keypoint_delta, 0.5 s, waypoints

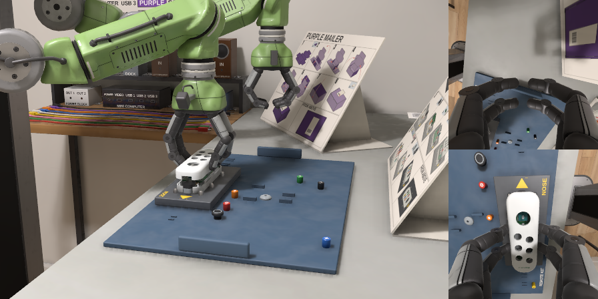R -45 266 948, 0 100 0, -96 0 27, 41, tips 18 -28 146, 18 29 146, -18 29 146, -18 -28 146. L 106 223 1231, 0 100 -1, 100 0 5, 12, tips 18 14 130, 18 -14 130, -18 -15 131, -18 14 131. Base. Camera 331, 0 25 97, 100 1 0

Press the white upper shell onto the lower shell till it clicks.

R500523500487500504515500497t500528488i500459482m500459482r500539481 L500500500t500500500i500500500m500500500r500500500 B500500500
